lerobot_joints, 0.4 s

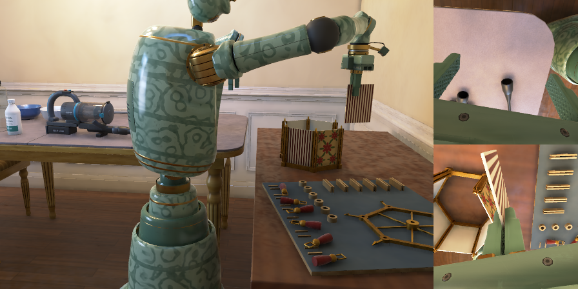R joints 119 33 -99 77 144 -117 80, 576 -214 281, 0 0 -100, 4 -100 0, 1. L joints 21 86 8 130 150 -136 63, 341 392 241, 1 0 -100, -50 -87 0, 110. Torso joints 274. Base. Camera -174 -1359 435, 23 94 -25, 97 -24 1
{"right_j1.pos": 119.0, "right_j2.pos": 33.1, "right_j3.pos": -99.0, "right_j4.pos": 76.8, "right_j5.pos": 143.9, "right_j6.pos": -116.9, "right_j7.pos": 80.1, "right_grip.pos": 1, "left_j1.pos": 21.1, "left_j2.pos": 85.9, "left_j3.pos": 8.2, "left_j4.pos": 130.0, "left_j5.pos": 150.2, "left_j6.pos": -135.8, "left_j7.pos": 62.6, "left_grip.pos": 100, "t1.pos": 273.6, "forward.pos": 0.0, "left.pos": 0.0, "turn_left.pos": 0.0}

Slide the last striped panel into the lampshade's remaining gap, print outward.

{"right_j1.pos": 114.2, "right_j2.pos": 27.0, "right_j3.pos": -91.4, "right_j4.pos": 73.2, "right_j5.pos": 142.1, "right_j6.pos": -121.7, "right_j7.pos": 55.3, "right_grip.pos": 0, "left_j1.pos": 21.1, "left_j2.pos": 85.8, "left_j3.pos": 8.3, "left_j4.pos": 130.0, "left_j5.pos": 150.3, "left_j6.pos": -135.9, "left_j7.pos": 62.6, "left_grip.pos": 100, "t1.pos": 273.6, "forward.pos": 0.0, "left.pos": 0.0, "turn_left.pos": 0.0}
